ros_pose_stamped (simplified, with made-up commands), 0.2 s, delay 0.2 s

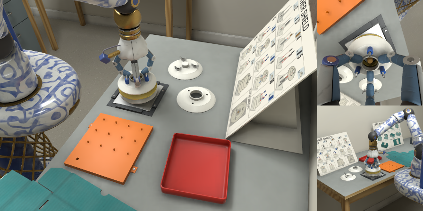R 401 148 68, 1 0 -100, -47 88 -1, 39, tips 0 -28 132, 25 14 132, -23 14 133. Base. Camera 729 -473 614, -28 67 -69, 94 34 -6
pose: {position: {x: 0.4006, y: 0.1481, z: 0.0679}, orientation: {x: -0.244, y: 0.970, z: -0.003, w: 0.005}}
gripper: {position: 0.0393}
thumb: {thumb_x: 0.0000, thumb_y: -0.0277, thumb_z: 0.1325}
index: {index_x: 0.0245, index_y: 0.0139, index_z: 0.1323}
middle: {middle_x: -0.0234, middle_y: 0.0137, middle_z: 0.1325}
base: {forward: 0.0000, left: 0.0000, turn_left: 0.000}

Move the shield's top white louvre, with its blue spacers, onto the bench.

pose: {position: {x: 0.4004, y: 0.1484, z: 0.0879}, orientation: {x: -0.244, y: 0.970, z: -0.002, w: 0.005}}
gripper: {position: 0.0245}
thumb: {thumb_x: 0.0000, thumb_y: -0.0245, thumb_z: 0.1314}
index: {index_x: 0.0207, index_y: 0.0119, index_z: 0.1307}
middle: {middle_x: -0.0193, middle_y: 0.0109, middle_z: 0.1305}
base: {forward: 0.0001, left: -0.0001, turn_left: 0.000}
